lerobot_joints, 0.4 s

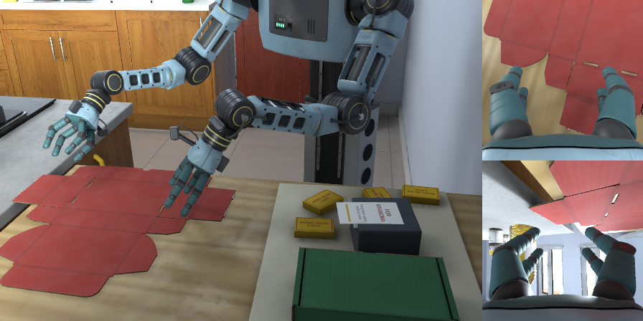R joints 24 24 -9 78 37 -44 -102, 682 -295 74, 81 19 -56, -21 98 2, 64, tips 19 -40 131, 19 40 131, -19 40 131, -19 -39 131. L joints 28 1 -15 83 17 -74 61, 624 90 64, 51 -30 -80, -66 -73 -15, 112, tips 19 66 131, 19 -66 131, -19 -66 131, -19 66 131. Torso joints 757. Base. Camera 1214 876 616, -63 -64 -44, -70 72 -3
{"right_j1.pos": 23.8, "right_j2.pos": 23.6, "right_j3.pos": -8.9, "right_j4.pos": 78.2, "right_j5.pos": 37.2, "right_j6.pos": -44.3, "right_j7.pos": -102.3, "right_grip.pos": 57, "right_thumb_x.pos": 18.6, "right_thumb_y.pos": -39.8, "right_thumb_z.pos": 131.2, "right_index_x.pos": 18.6, "right_index_y.pos": 40.1, "right_index_z.pos": 130.8, "right_middle_x.pos": -18.6, "right_middle_y.pos": 40.0, "right_middle_z.pos": 130.9, "right_ring_x.pos": -18.6, "right_ring_y.pos": -39.5, "right_ring_z.pos": 130.8, "left_j1.pos": 28.0, "left_j2.pos": 1.0, "left_j3.pos": -15.0, "left_j4.pos": 83.1, "left_j5.pos": 17.4, "left_j6.pos": -74.4, "left_j7.pos": 61.1, "left_grip.pos": 100, "left_thumb_x.pos": 18.6, "left_thumb_y.pos": 66.1, "left_thumb_z.pos": 131.0, "left_index_x.pos": 18.6, "left_index_y.pos": -66.1, "left_index_z.pos": 131.1, "left_middle_x.pos": -18.6, "left_middle_y.pos": -66.1, "left_middle_z.pos": 131.1, "left_ring_x.pos": -18.6, "left_ring_y.pos": 66.1, "left_ring_z.pos": 131.0, "t1.pos": 756.7, "forward.pos": 0.0, "left.pos": 0.0, "turn_left.pos": 0.0}

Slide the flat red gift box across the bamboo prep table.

{"right_j1.pos": 26.5, "right_j2.pos": 23.7, "right_j3.pos": -10.8, "right_j4.pos": 76.3, "right_j5.pos": 43.6, "right_j6.pos": -51.9, "right_j7.pos": -103.5, "right_grip.pos": 58, "right_thumb_x.pos": 18.6, "right_thumb_y.pos": -40.6, "right_thumb_z.pos": 131.1, "right_index_x.pos": 18.6, "right_index_y.pos": 39.9, "right_index_z.pos": 131.1, "right_middle_x.pos": -18.6, "right_middle_y.pos": 39.9, "right_middle_z.pos": 131.1, "right_ring_x.pos": -18.6, "right_ring_y.pos": -39.9, "right_ring_z.pos": 130.5, "left_j1.pos": 28.8, "left_j2.pos": -2.7, "left_j3.pos": -13.6, "left_j4.pos": 82.6, "left_j5.pos": 22.3, "left_j6.pos": -85.3, "left_j7.pos": 64.6, "left_grip.pos": 100, "left_thumb_x.pos": 18.6, "left_thumb_y.pos": 66.1, "left_thumb_z.pos": 131.0, "left_index_x.pos": 18.6, "left_index_y.pos": -66.1, "left_index_z.pos": 131.1, "left_middle_x.pos": -18.6, "left_middle_y.pos": -66.1, "left_middle_z.pos": 131.1, "left_ring_x.pos": -18.6, "left_ring_y.pos": 66.1, "left_ring_z.pos": 131.0, "t1.pos": 756.7, "forward.pos": 0.0, "left.pos": -0.2, "turn_left.pos": 0.0}
